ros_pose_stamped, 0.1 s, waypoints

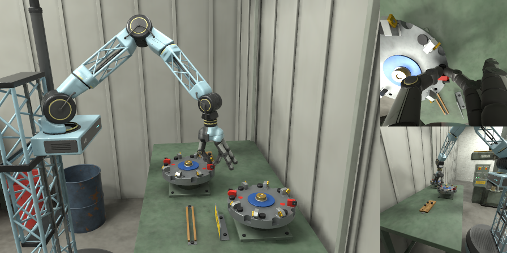R 733 -27 989, 2 -1 -100, 93 -36 2, 0, tips 0 -13 175, 30 103 174, 0 9 178, -30 98 176. Base. Camera 631 -1371 1595, 0 95 -31, 100 -1 -3
pose: {position: {x: 0.7328, y: -0.0272, z: 0.9889}, orientation: {x: 0.824, y: 0.567, z: 0.006, w: 0.009}}
gripper: {position: 0.0000}
thumb: {thumb_x: 0.0000, thumb_y: -0.0128, thumb_z: 0.1755}
index: {index_x: 0.0303, index_y: 0.1028, index_z: 0.1735}
middle: {middle_x: 0.0000, middle_y: 0.0093, middle_z: 0.1783}
ring: {ring_x: -0.0303, ring_y: 0.0980, ring_z: 0.1756}
base: {forward: 0.0000, left: 0.0000, turn_left: 0.000}

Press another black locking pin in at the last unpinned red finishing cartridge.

pose: {position: {x: 0.7328, y: -0.0272, z: 0.9869}, orientation: {x: 0.824, y: 0.567, z: 0.005, w: 0.009}}
gripper: {position: 0.0003}
thumb: {thumb_x: 0.0000, thumb_y: 0.0047, thumb_z: 0.1672}
index: {index_x: 0.0303, index_y: 0.1084, index_z: 0.1695}
middle: {middle_x: 0.0000, middle_y: -0.0178, middle_z: 0.1634}
ring: {ring_x: -0.0303, ring_y: 0.0979, ring_z: 0.1756}
base: {forward: 0.0001, left: 0.0000, turn_left: 0.000}
